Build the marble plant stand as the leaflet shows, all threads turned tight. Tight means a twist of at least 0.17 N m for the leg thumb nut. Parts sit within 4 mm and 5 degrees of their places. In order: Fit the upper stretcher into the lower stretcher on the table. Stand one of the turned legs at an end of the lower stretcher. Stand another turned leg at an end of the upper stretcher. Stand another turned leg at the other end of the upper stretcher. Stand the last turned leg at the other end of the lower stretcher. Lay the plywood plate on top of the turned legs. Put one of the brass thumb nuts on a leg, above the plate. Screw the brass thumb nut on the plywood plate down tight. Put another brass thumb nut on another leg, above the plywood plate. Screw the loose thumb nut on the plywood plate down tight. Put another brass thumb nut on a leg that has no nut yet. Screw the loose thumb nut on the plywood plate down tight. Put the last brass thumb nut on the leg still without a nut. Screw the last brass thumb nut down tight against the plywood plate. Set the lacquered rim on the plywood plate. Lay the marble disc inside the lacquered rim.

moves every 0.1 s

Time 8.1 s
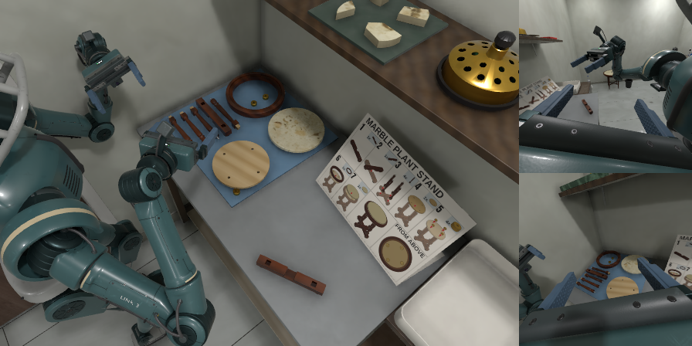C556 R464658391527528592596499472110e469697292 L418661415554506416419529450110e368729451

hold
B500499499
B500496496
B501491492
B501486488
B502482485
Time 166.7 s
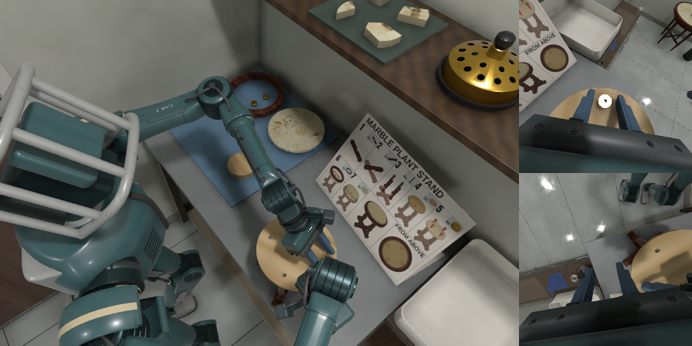C556 R534700297500600500443500582038e500663233 L543713330554576464444500417043e477661415

R502502510502500499500 L493484509500495501500
R505505521505499497500 L490477519500490501500
R510509538507498496500 L490479538500479502500
R514512553507497496500 L490485554499468503500e484476521
R516514561501496499500 L491494567499458503500
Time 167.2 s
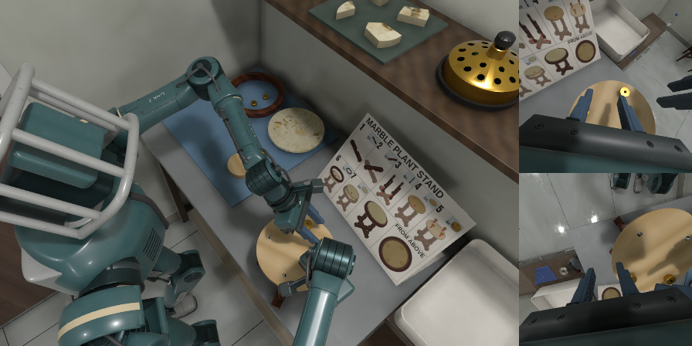C556 R539704315505599509440496580038e506664240 L538703348561578484477498403044e472652422

R514514558495495502500 L490500573500453503500
R510511544493495504500 L489507575500451503500
R506508526495497503500 L488510574501453503500
R503504511497499501500 L486514572502456503500e493498510
L486515569502460502500e492500513
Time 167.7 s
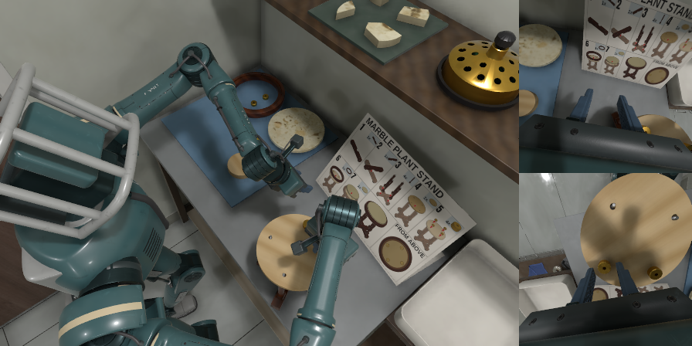C556 R543708331500600500436500577038e515664262 L531707386550579534556500417044e466648430

R500499500500500500500 L485516568502465501500e491505517
L484517566501470501500e488508521
R500500500 L483518563501476501500e485509524
L484517559501481501500e483509525
L484518560501485501500e479510527
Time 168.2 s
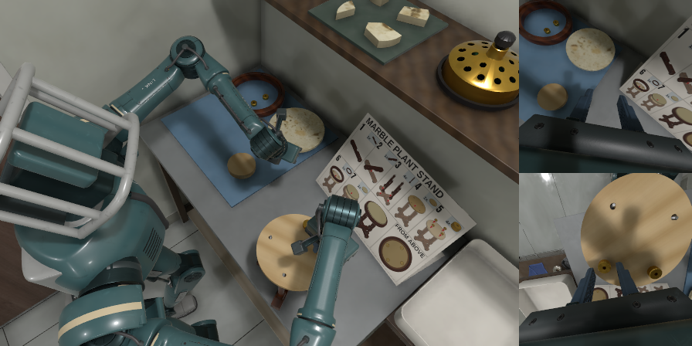C556 R543708331500600500436500577038e515664262 L523716419529579554587502451044e459652441

L483519561501489500500e474511529
L483519562501492499500e469510530
L482519563501495499500
L482519563
L482520562501501500500
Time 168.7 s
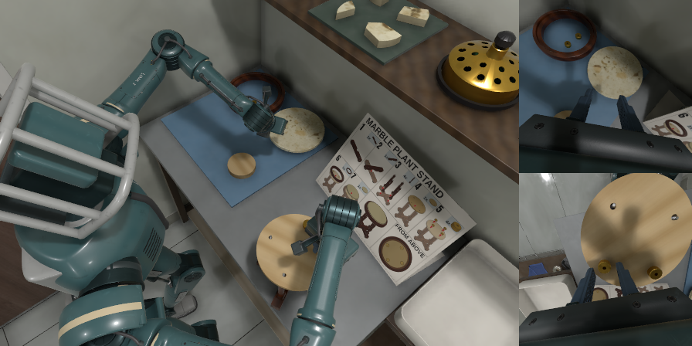C556 R543708331500600500436500577038e515664262 L513726451524578558592501460044e442658456

L482520561502503500500
L481520561502504499500e459512519
L481520561501505499500e457516517
L481519561501507499500e457519514
L479520563501508499500
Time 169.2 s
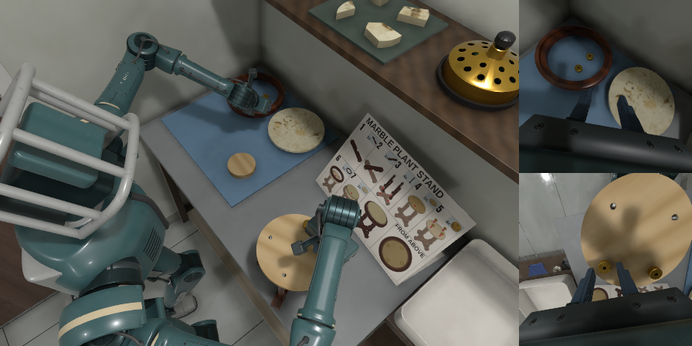C556 R543708331500600500436500577038e515664262 L503737483530577556588501452044e420666466

L480519560501508499500
L480520558501508499500
L482521555501507499500
L486523543501506499500
L492524530501504500500
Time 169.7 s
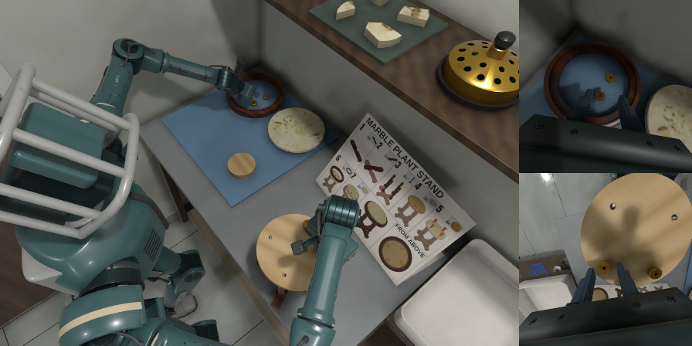C556 R543708331500600500436500577038e515664262 L494748509538576553581501441044e407672468

L498520515500502500500
L501514505
L501507500
hold
hold
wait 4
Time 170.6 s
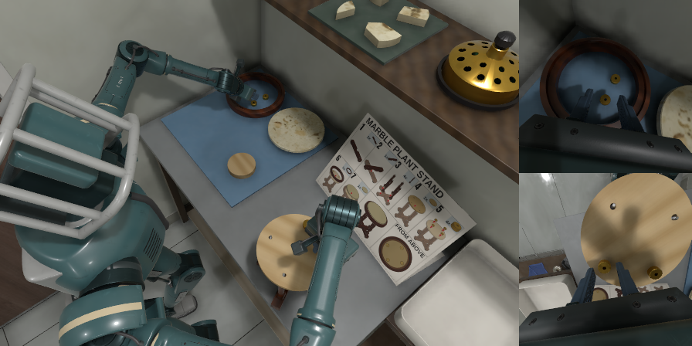C556 R543708331500600500436500577038e515664262 L494753512538576552580500440044e409674468

R500502499 L502504501
R501505499e499497498 L503509501
R501509499e500500499 L505517501
R501510499 L506522502
R500509499 L504523502
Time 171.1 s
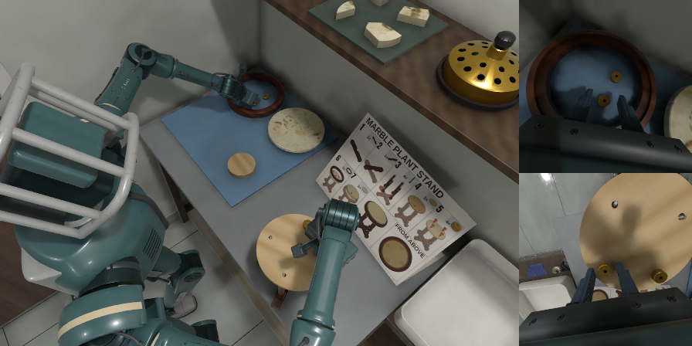C556 R543712331500600500436500577038e515664262 L496761513538576552580500440044e414676467

R500505499500500500481 L503519501
R500502500 L501512500
R500501500500504500500 L500506500500501500460
R500500500500524500500 L500502500500501500460
R500500500500546499500 L500501500500500500460
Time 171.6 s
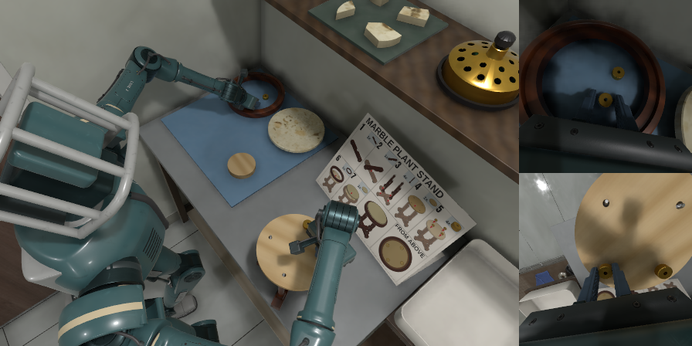C556 R543713331500600500454500589024e515665262 L496765513539576552580500440029e417679467

R501501500500559499500 L500500500500500500466
R501501500500562499500 L500500500
R500501499499562499500e499494500
R500500499499562499500
R500500500499561499500
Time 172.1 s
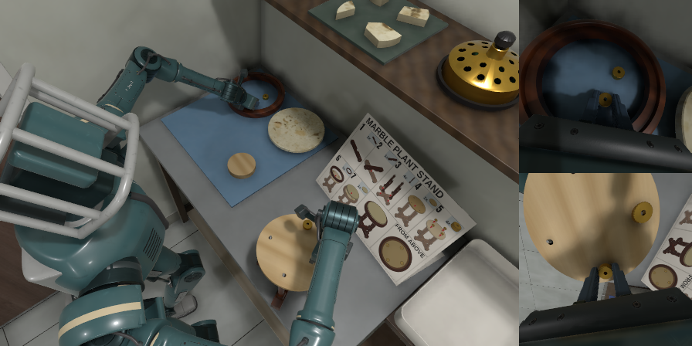C556 R543713331500600500559500581024e515663261 L496766513539576552580500440022e417679467

R501501500499561499500
R500501500499562499500
R500501499500561499500e499495499
R500501499500562499500
R500500500500562499500
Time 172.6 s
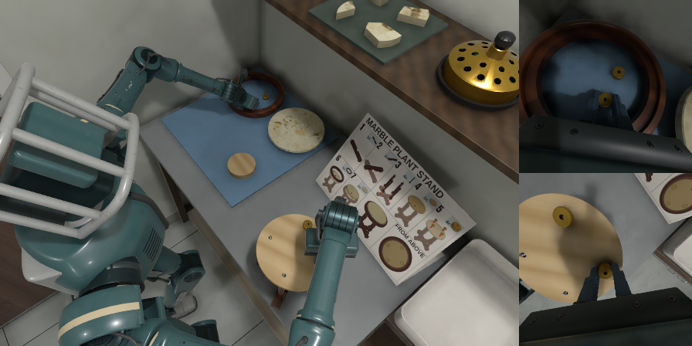C556 R543713330500600500599500483024e515662261 L496766513539576552580500440022e417679467

R500500500499561499500
R501501500499561499500
R501501500499561499500e499494501
R500501500499562499500
R500501500499562499500
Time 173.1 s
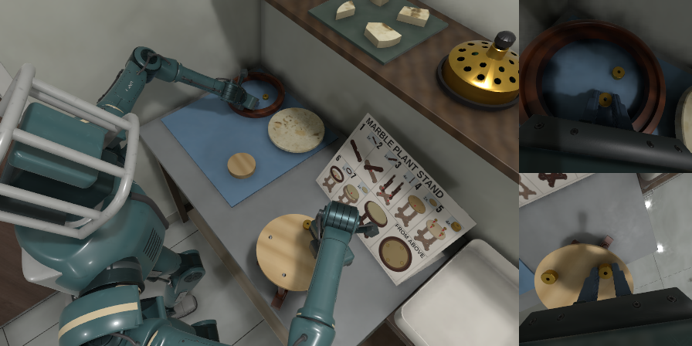C556 R543713331499600500540501408024e514660262 L496766513539576552580500440022e417679467

R500501499499561499500
R500501499499561499500
R500501500499562499500e499493501
R500501500499561499500
R500501500499561499500
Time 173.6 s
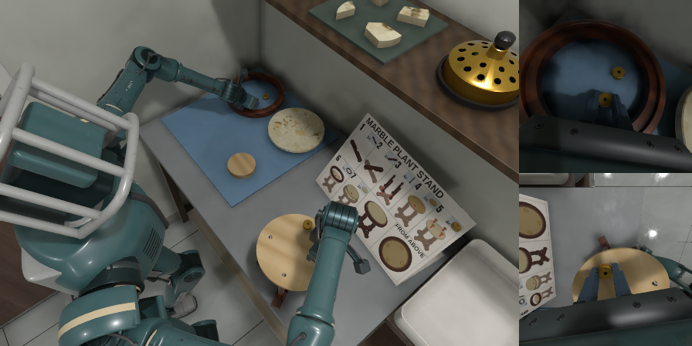C556 R543713331500600501428501431024e514657262 L496766513539576552580500440022e417679467

R500501500499562500500
R500501500499557500500
R500501500499537500500
hold
R500501500500502500500
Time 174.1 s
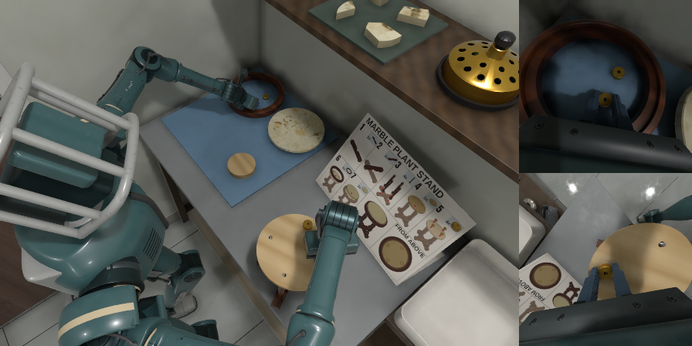C556 R543713330500600500401500490024e514656262 L496766513539576552580500440022e417679467

R500501500500500500500
hold
R500501500500496500510
R500501500500475500507e500499501 L500496500
R500500500500452501500 L500491500
R500499501500439501500 L501481497500499501500
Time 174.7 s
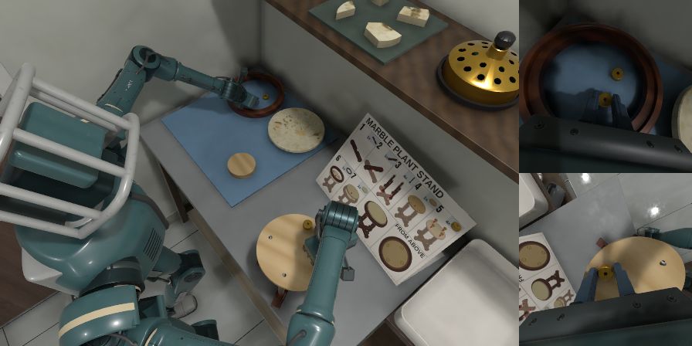C556 R543713330500600500410500457031e514656262 L496764513539576552580500440022e416678467

R500499500501438501500 L502471493500497502500
R500500500501438501500 L505464482500494506500
R500500500501438501500 L509462469500493509500
R500500500500437500500e500501499 L514464456500497511500
R501500499500438500500 L516467449500503511500
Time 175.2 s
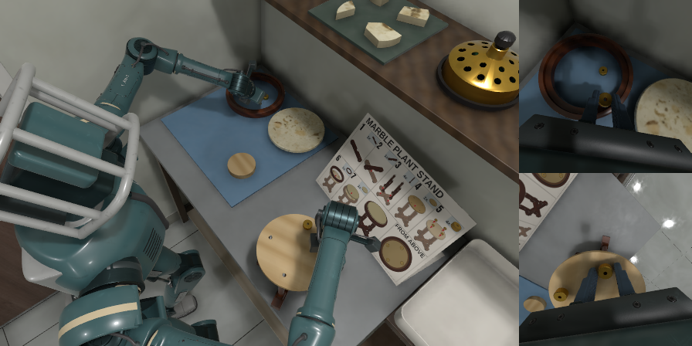C556 R543713331500600500499500400031e514659262 L500747501526580554583510446022e417671467

R500500500501438501500 L517469444498512509500
R500500500500438502500 L517472441496520507500
R500500500500437501500 L517474438494528505500
R500500500501437501500 L515474435493533503500
R500500500501438501500 L513474430492537500500
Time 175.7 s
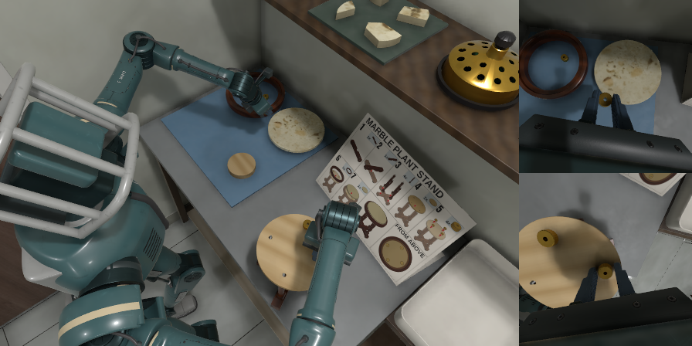C556 R543713330500600500594500466031e515661262 L509730467536587534550512414022e418665466

R500500500501438501500 L511473427492539498500e493492500
R500500500500437501500 L507474426492537497500e494492500
R500500500500439500500e500500500 L503476429493532496500e497494500
R500500500501438500500 L498477429494529494500e499495499
R500500500501438501500 L495477430495525493500
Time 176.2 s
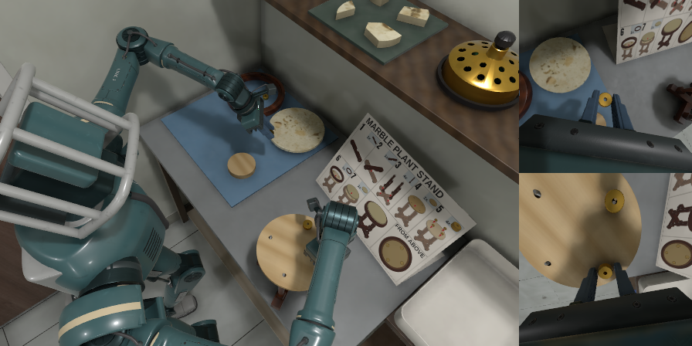C556 R543713330500600500572500569031e515663261 L511718430551586496493500400022e416662466

R500500500500437501500 L492477430497521493500
R500500501500437501500 L489477431497517493500
R500500500500437501500 L486479435498514492500
R500500500500438501500e500500500 L485481441498512493500e513488495
R500500500500437501500 L487485454499509495500
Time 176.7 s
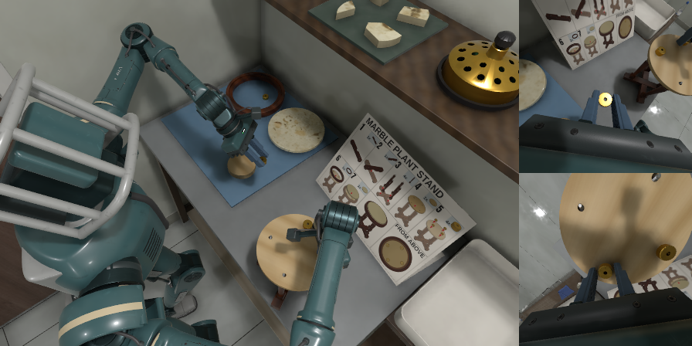C556 R543713331500600500468500595031e515665262 L504706396559578478466499406022e421658464

R500500500500447501488 L491491470499505497500
R500500500500487500500 L496496485
R500500500500533499500 L499498495500501499500
R500500500500558499500 L500500500
R500500500500562499500e499495499
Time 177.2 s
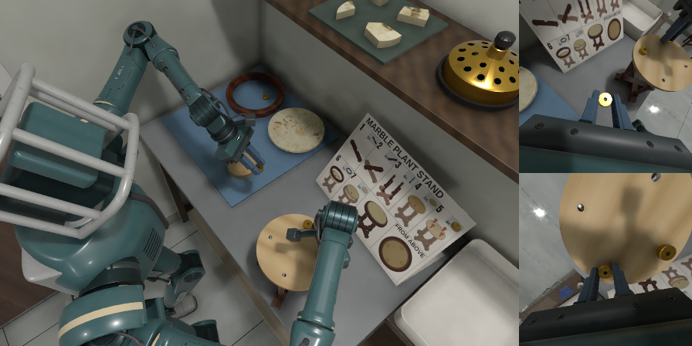C556 R543713331500600500490500600024e515665262 L503705391560577476463500407022e424656463

R500500500500563499500
R500500500499563499500
R500500500499562499500
R500500500500562499500
R500500500500562499500e499495499
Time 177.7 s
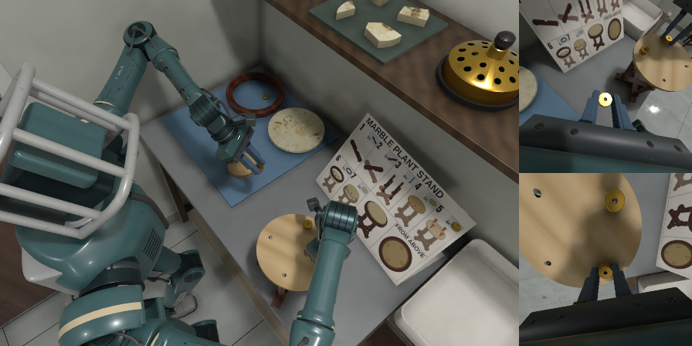C556 R543713331500600500585500552024e515664262 L503705391560577476463500407022e424656463

R500501500500563499500
R500500500500562499500
R500500500500561499500
R500500500500562499500e499494500
R500500500499562499500
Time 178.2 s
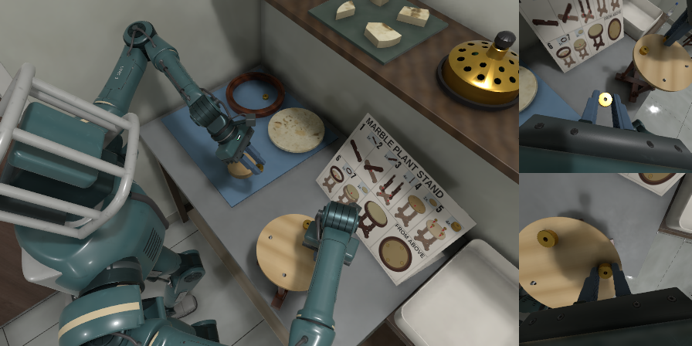C556 R543713331500600500590500456024e515661261 L503705391560577476463500407022e424656463

R500500500499562499500
R501500500500562499500
R501501500500562499500
R500501500499562499500e499493501
R500500500499562499500
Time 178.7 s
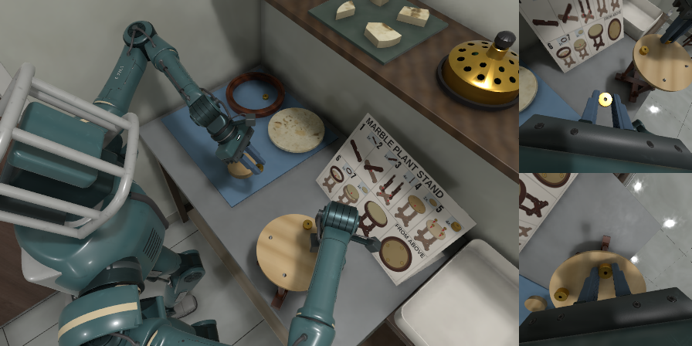C556 R543713331500600500488500401024e514659262 L503705391560577476463500407022e424656463

R500500499499562499500
R500500499499563499500
R500501499499563499500
R500501500499562499500e498492501
R500501500499559500500
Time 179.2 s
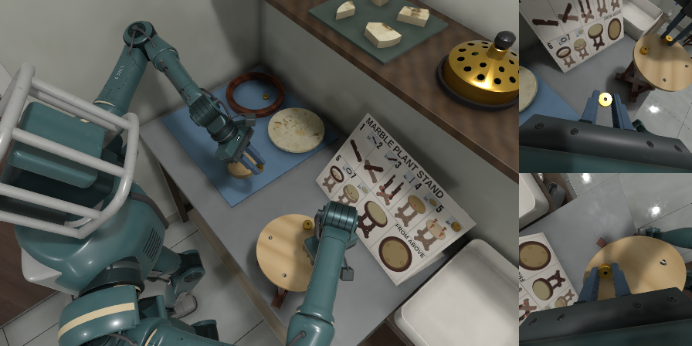C556 R543713331500600500409500457023e514656262 L503705391560577476463500407022e424656463

R500500500500537500500
R500500500500515500500
R500500500500503500500
hold
hold
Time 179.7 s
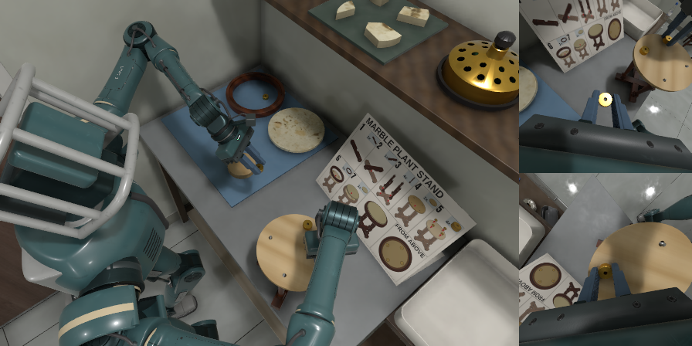C556 R543713331500600500401500490023e513655262 L503705391560577476463500407022e424656463

R500500500500475500510
R500500500500450501508
R500500500500439501500
R500500500501438501500
R500500500501437501500
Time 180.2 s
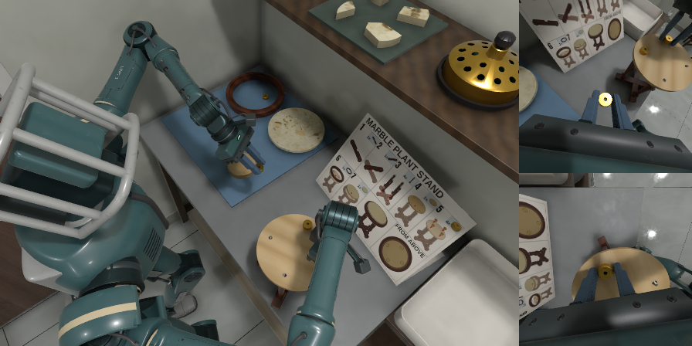C556 R543713331500600500446500416031e514658262 L503705391560577476463500407022e424656463

R500500500501437501500e500502499
R500500500500438500500
R500500500500437500500
R500500500500438501500
R500500500500438501500
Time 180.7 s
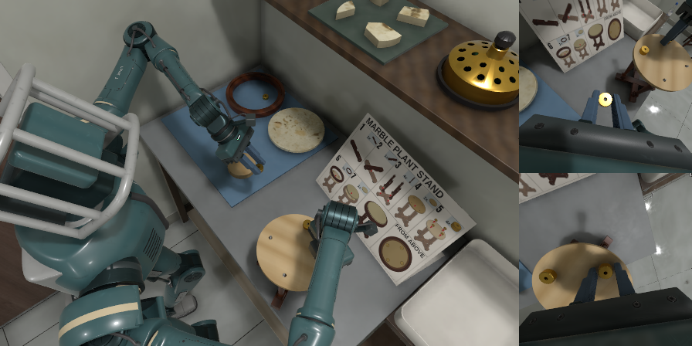C556 R543713331500600500552500415031e514660262 L503705391560577476463500407022e424656463

R500500500501438501500
R500500500501437501500
R500499500500438501500e500502499
R500500500500437501500
R500500500500437501500
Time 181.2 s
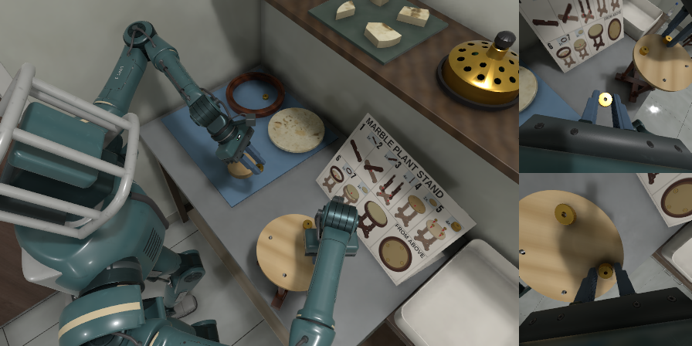C556 R543713331500600500599500511031e515662262 L503705391560577476463500407022e424656463

R500500500500438501500
R500500500500438501500
R500500500501438501500e500502499
R500500500501438501500
R500500500500437501500
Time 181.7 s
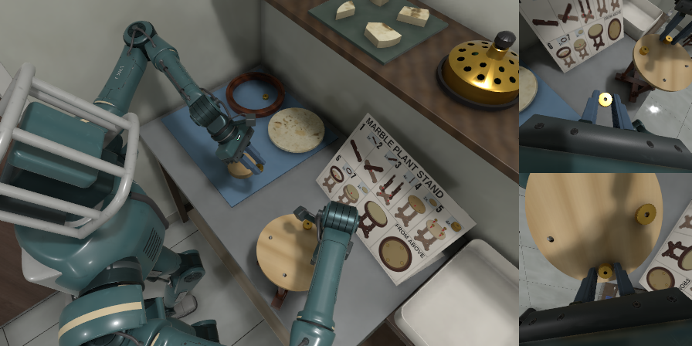C556 R543713330500600500534500594031e515664261 L503705391560577476463500407022e424656463

R500500500500437501500
R500500500500438501500
R500500499500438501500e500501500
R500500500500446501488
R500499501500488500500
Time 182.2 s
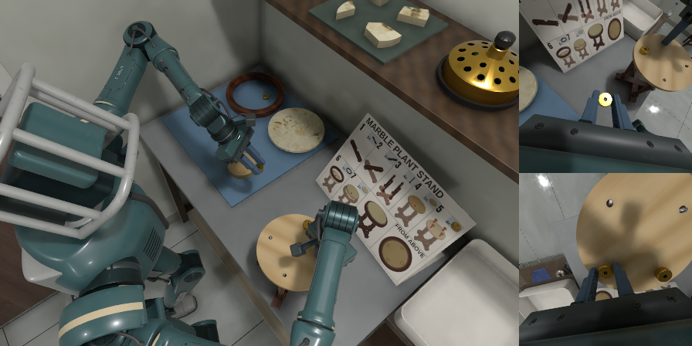C556 R543713331500600500439500579025e515665262 L503705391560577476463500407022e424656463

R500500500500533499500
R500500500500557499500
R500500500500562499500e499495499
R500500500500562499495
R500500500499562499500
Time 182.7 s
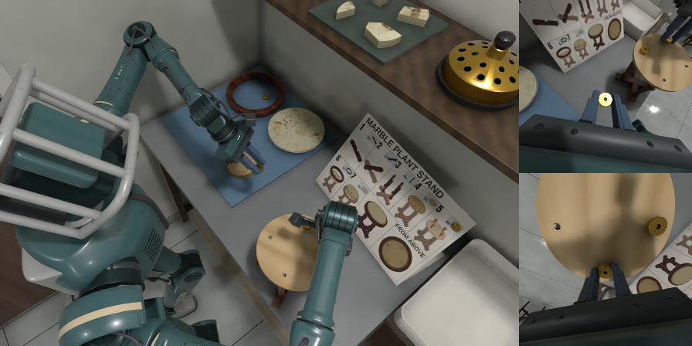C556 R543713331500600500534500594023e515664262 L503705391560577476463500407022e424656463

R500500500500563499500
R500500500500562499500
R500500500500562499500e499494499
R500500500500562499500
R500500500500562499500
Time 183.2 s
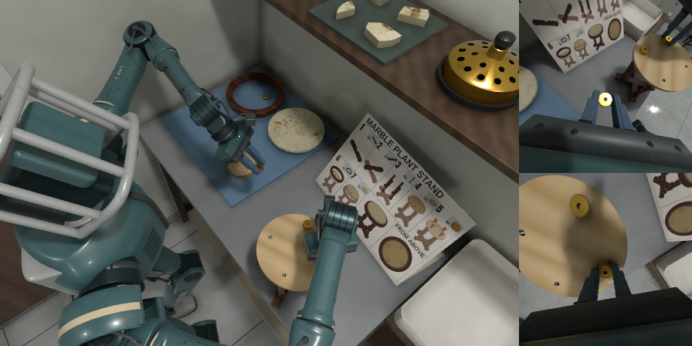C556 R543713331500600500600500510023e515662261 L503705391560577476463500407022e424656463

R500500500500562499500
R500500500499562499500
R500500500499563499500e499493501
R500500500499562499500
R500501500499562499500
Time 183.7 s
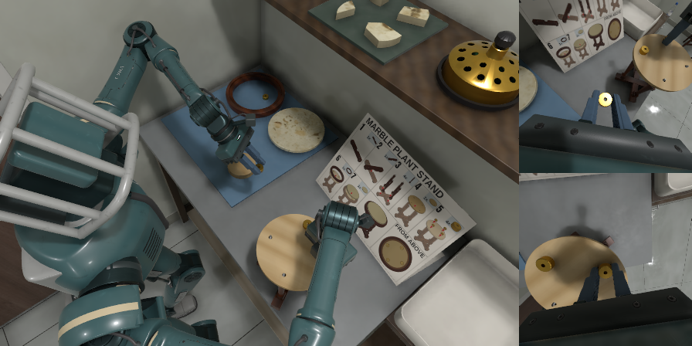C556 R543713331500600500552500415023e514660262 L503705391560577476463500407022e424656463

R500501500499563499500
R500501500499562499500
R500501500499563499500e499494501
R500501499499563499500
R500501499499562499500
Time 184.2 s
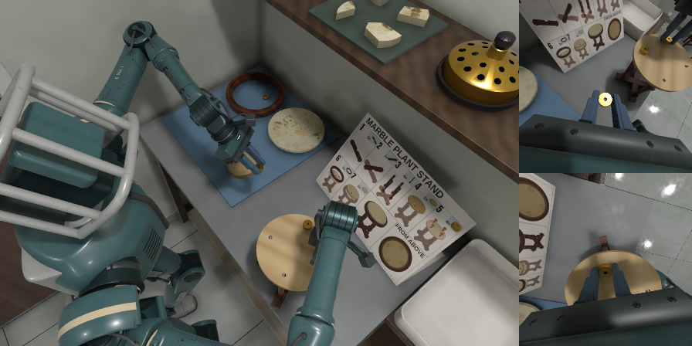C556 R543713331500600500446500416023e514658262 L503705391560577476463500407022e424656463

R500501500499562499500
R500501500500562499500e499493502
R500501500500558499500
R500500500500537500500
R501500500500515500500
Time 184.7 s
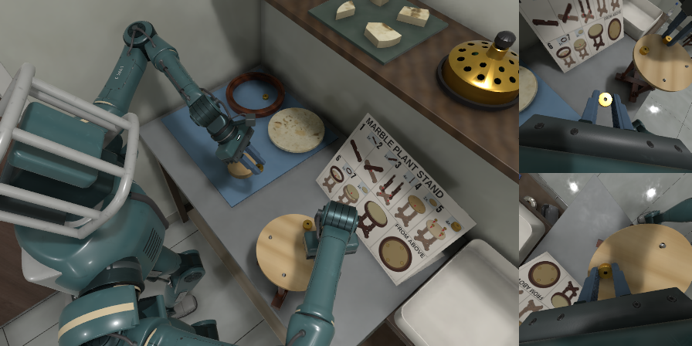C556 R543713331500600500401500489023e514655262 L503705391560577476463500407022e424656463

hold
R500500500
R500500500500496500510
R500500500500475500508
R500500500500452501500
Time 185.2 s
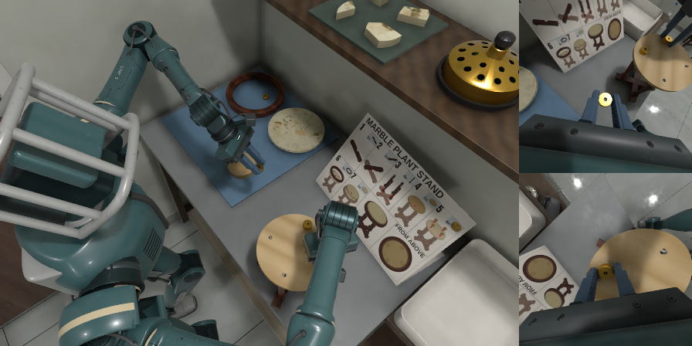C556 R543713331500600500406500466031e514656262 L503705391560577476463500407022e424656463

R500500500500440501500
R500500500500439501500
R500500500501438501500e500503498
R500500500501437501500
R500500500501438501500
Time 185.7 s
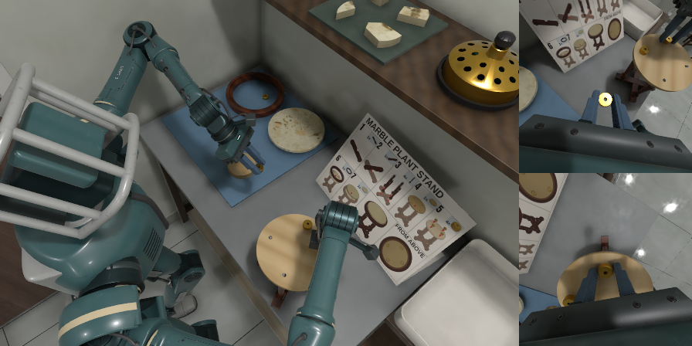C556 R543713331500600500488500401031e514658262 L503705391560577476463500407022e424656463

R500500500500438501500
R500500500500438500500
R500500500501438500500
R500500499501438501500e500501499
R500500500500438501500
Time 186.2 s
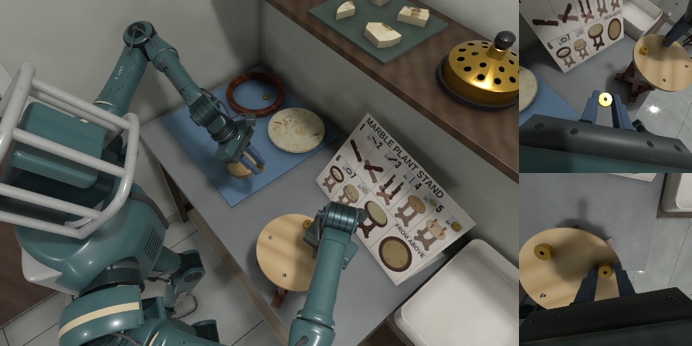C556 R543713330500600500584500446031e515661261 L503705391560577476463500407022e424656463

R500500501500437501500
R500500500500437501500
R500500500500438501500
R500500500501439501500
R500500500501437501500
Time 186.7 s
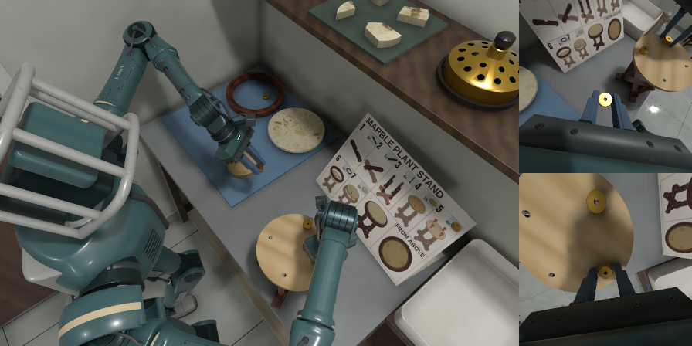C556 R543713331500600500586500552031e515663262 L503705391560577476463500407022e424656463

R500500500500437501500e500501500
R500500500500437501500
R500500500500437501500
R500500500501437501500
R500500500501438501500
